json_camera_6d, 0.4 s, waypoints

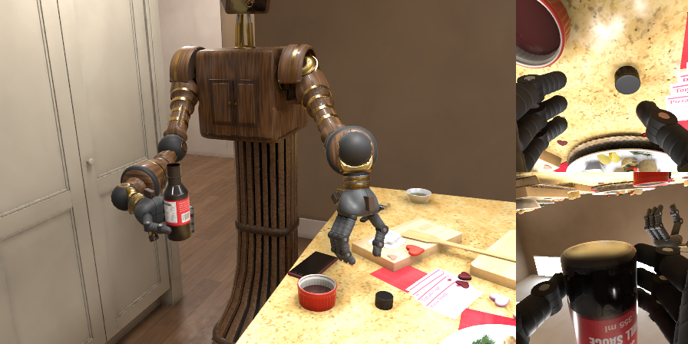R -197 131 1131, 74 26 -62, 67 -23 70, 52, tips 0 -36 144, 23 34 147, 0 33 147, -23 33 147. L 231 180 1024, 8 99 7, 94 -10 34, 61, tips 0 40 144, 23 -39 146, 0 -39 147, -23 -39 146. Camera 597, -3 -96 -29
{"right": {"position": [-0.197, 0.131, 1.131], "rotation": [-0.039, 0.936, 0.350, 0.673, -0.234, 0.702], "gripper": 0.052, "thumb": [0.000, -0.036, 0.144], "index": [0.023, 0.034, 0.147], "middle": [0.000, 0.033, 0.147], "ring": [-0.023, 0.033, 0.147]}, "left": {"position": [0.231, 0.180, 1.024], "rotation": [-0.344, -0.035, 0.938, 0.936, -0.097, 0.339], "gripper": 0.061, "thumb": [0.000, 0.040, 0.144], "index": [0.023, -0.039, 0.146], "middle": [0.000, -0.039, 0.147], "ring": [-0.023, -0.039, 0.146]}}

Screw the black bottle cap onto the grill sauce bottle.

{"right": {"position": [-0.198, 0.130, 1.131], "rotation": [-0.039, 0.936, 0.349, 0.672, -0.234, 0.703], "gripper": 0.037, "thumb": [0.000, -0.011, 0.137], "index": [0.023, 0.020, 0.144], "middle": [0.000, 0.019, 0.144], "ring": [-0.023, 0.020, 0.144]}, "left": {"position": [0.271, 0.199, 1.023], "rotation": [-0.464, -0.035, 0.885, 0.877, -0.162, 0.453], "gripper": 0.062, "thumb": [0.000, 0.041, 0.144], "index": [0.023, -0.039, 0.146], "middle": [0.000, -0.040, 0.147], "ring": [-0.023, -0.039, 0.146]}}
